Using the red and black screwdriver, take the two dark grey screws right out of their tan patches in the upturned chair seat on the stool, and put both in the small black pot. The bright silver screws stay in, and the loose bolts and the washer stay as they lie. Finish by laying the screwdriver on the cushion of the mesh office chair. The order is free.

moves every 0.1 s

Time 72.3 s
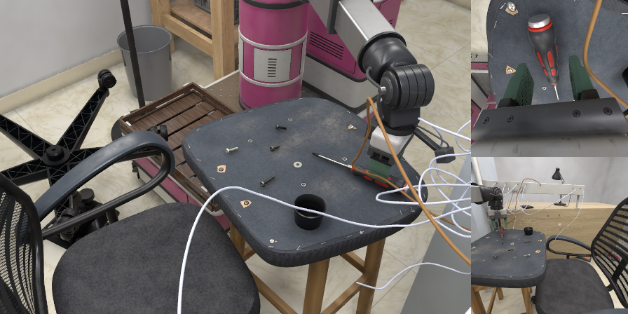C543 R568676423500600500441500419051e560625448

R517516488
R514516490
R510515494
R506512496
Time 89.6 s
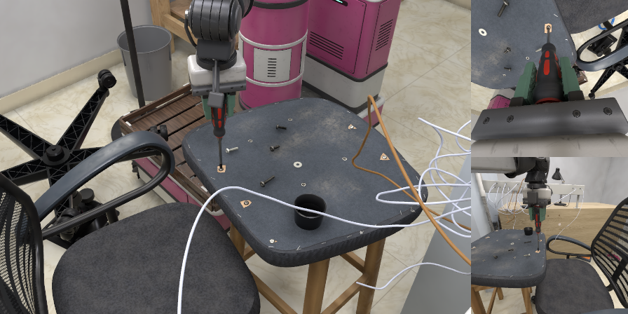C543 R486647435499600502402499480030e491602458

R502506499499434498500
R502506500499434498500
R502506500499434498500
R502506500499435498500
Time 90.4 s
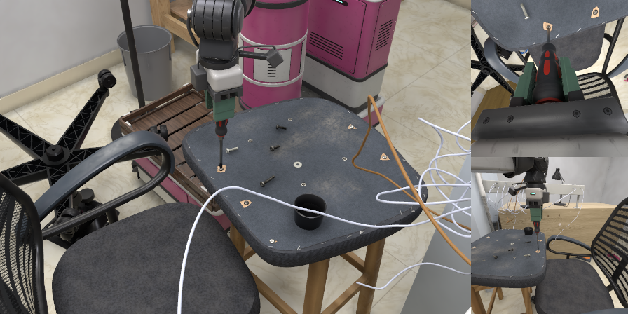C543 R487647435499600500548501412030e492602459

R501506501500437498500
R500506501500446499500
R500506501500468499500
hold
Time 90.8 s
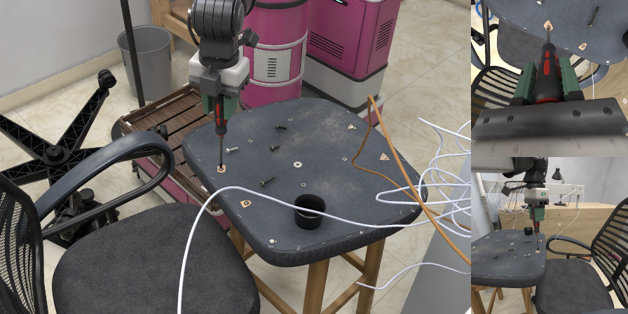C543 R487647435499600500593501462030e492602459

R500506500500497499500
hold
hold
R500501500500506499500
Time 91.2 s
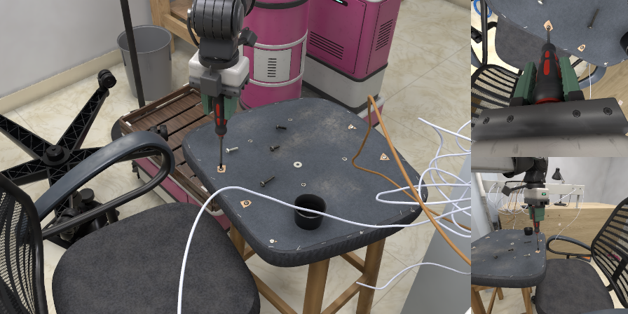C543 R487647435499600500593501464030e492602459

R500495500499516499500
R500493500499533499500
R499493500500549499500
R499496500500558500500
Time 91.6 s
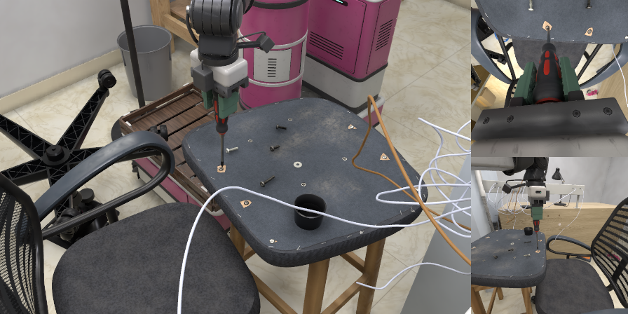C543 R488646435500600500563500422030e491600460

R498497500500560500500
R499498500500561500500
R498498500500561500500
R499498500500561500500
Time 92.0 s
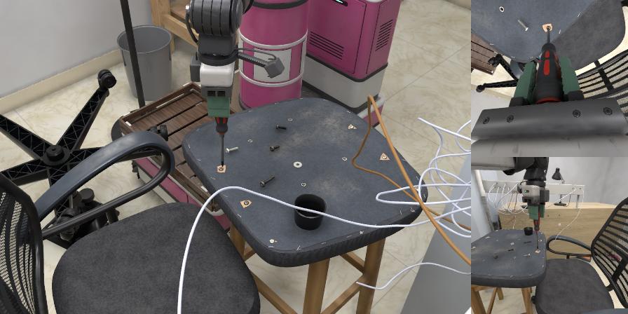C543 R487645435500600500483500401030e491600459

R498498500500562500500
R498499500500564500500
R498499501500564500500
R499498501500564500500
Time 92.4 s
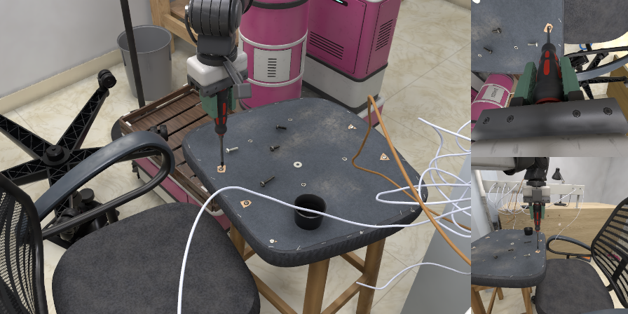C543 R487645435500600500413500450030e491600459

R499498501500562500500
R499498501500561500500
R499499501500561500500
R499499501500561500500
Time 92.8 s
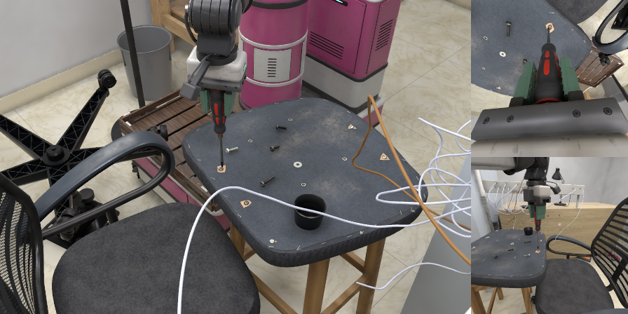C543 R487645435500600500406500533030e491600459

R499499501500561500500
R499498501499561500500
R500498501499561500500
R500498501500561500500
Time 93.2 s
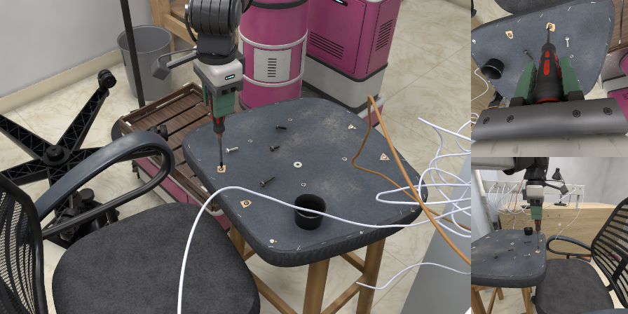C543 R487645435500600500463500593030e491600460

R500498501500561500500
R500499501500561500500
R500499501499561500500
R500499501500561500500
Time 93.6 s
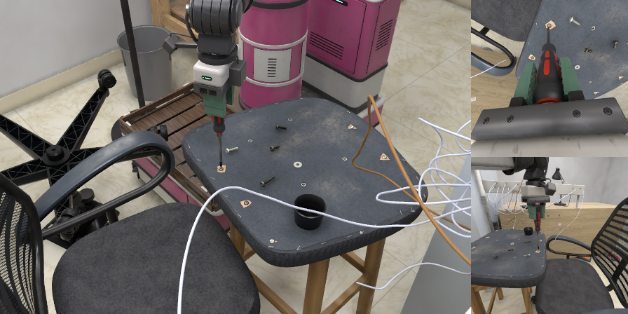C543 R487645435500600500545500589030e491600460

R500498501500561500500
R500498500500561500500
R500498500499561500500
R500498499500561500500
